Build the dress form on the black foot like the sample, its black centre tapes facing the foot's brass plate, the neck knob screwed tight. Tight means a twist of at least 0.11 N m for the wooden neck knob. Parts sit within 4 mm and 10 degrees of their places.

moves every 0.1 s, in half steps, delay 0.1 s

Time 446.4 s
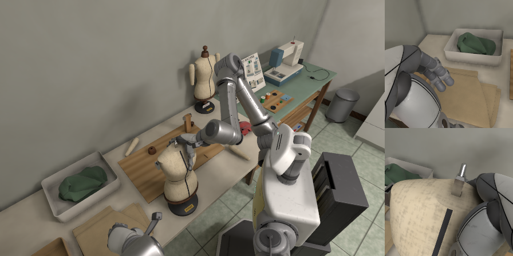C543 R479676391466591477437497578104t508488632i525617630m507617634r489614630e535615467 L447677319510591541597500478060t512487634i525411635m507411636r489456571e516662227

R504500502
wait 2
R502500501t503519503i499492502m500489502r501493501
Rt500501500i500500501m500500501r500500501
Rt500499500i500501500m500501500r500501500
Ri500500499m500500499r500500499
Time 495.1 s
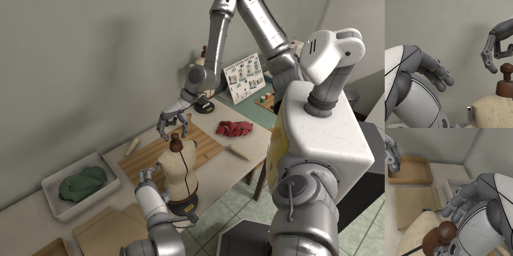C543 R478643392504598480401502489045t514520634i526581636m507582636r489544571e535538467 L466652349504558581565560454060t512487634i525411635m507411636r489456571e509604226

R505496498527478508500
R504496500526480507500
R504496500518486505500
hold
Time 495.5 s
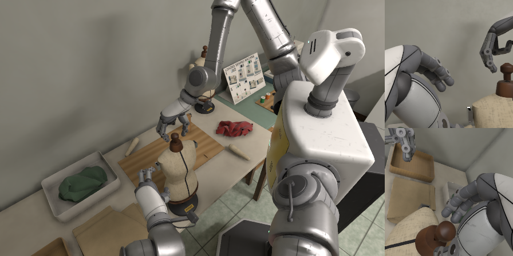C543 R478643392501600499403500474045t514520634i526581636m507581635r489544571e536531456 L466652350504559581565560454060t512487634i525411635m507411636r489456571e509604226

hold
hold
hold
hold
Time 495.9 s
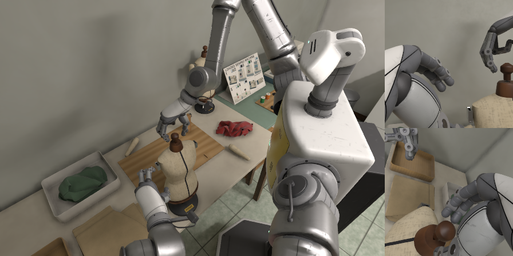C543 R478642392500600500404500473045t514520634i526581636m507581635r489544571e536530454 L466652350504559581565560454060t512487634i525411635m507411636r489456571e509604226

R502500501500494500500t501504500i499495500m500496500
R502500501500482500500t500503500i499497500m500498500
R502500501498446499500t501510499i499494499m500495499r500500498
R501498503497410501500t500502500i500499500m500498500r500499500
